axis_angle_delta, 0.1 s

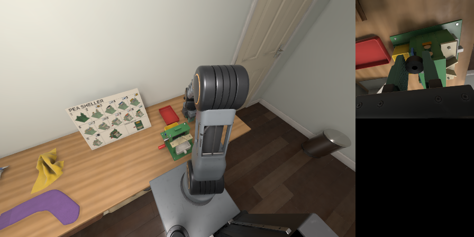R 390 -153 182, 1 0 -100, -100 5 -1, 26. Base. Camera 7 131 756, 56 -29 -78, -46 -89 0

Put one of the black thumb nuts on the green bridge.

position: -0.3 1.6 0.9; rotation: 0.00 0.00 1.00 18.5; gripper: 0.0
base: 0.0 0.0 0.0
